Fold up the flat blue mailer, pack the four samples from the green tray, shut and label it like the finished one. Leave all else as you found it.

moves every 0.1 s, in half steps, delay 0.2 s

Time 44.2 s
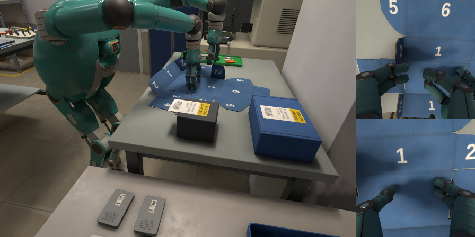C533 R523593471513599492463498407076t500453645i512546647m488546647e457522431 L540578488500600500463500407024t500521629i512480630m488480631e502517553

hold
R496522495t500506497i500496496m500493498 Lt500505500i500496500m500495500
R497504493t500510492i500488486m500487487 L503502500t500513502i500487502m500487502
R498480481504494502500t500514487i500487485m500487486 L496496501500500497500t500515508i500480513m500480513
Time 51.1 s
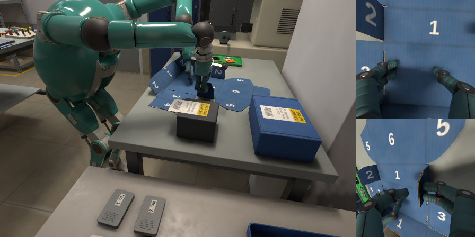C533 R531585450515592536467539414025t500479630i512521631m488521631e451531419 L522594487524597494464503407074t500544645i512455646m488451645e503512561

R514528527464500513500i500499500
R513528523470500511500
R512528518481500508500
R510526515488500504500
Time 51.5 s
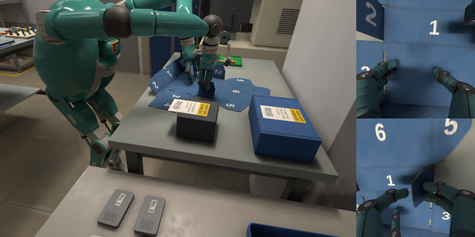C533 R534590456503600508464508407025t500478630i512521630m488521631e460529435 L522594487524597493464503407074t500544645i512455646m488452645e503513561

R507524512
R506520508
R506514501
R501490494
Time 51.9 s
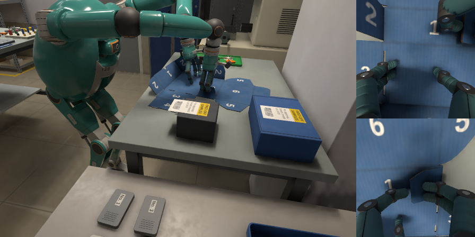C533 R535595459501600500463500407025t500478630i512520630m488521631e463532441 L522594487524597493464503407074t500545645i512455646m488452645e503512561

R489448483
R470418473500504500500
R447412463502510499500
R430430467503522495500
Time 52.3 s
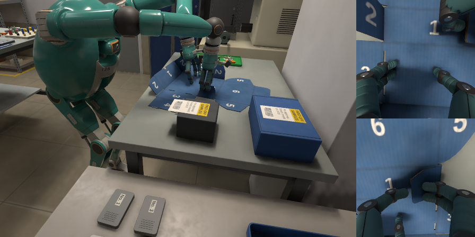C533 R533588457501600500463500407025t500478630i512520630m488521630e459525435 L522594487524597493464503407074t500545645i512455646m488452645e503512561

R419460483504542489500
R413482498506556488500
R414494505506562488500e424462435
R415500507506564485500e427464448
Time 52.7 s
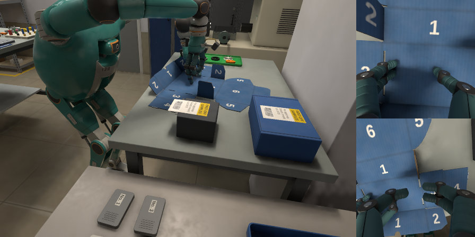C533 R516574452508600500442505419025t500478630i512520630m488521630e443514415 L522594487524597493464503407074t500545645i512455646m488452645e503513561

R415500509505566483500
R414500508506566485500
R415498509506566485500
R415508509504564486500
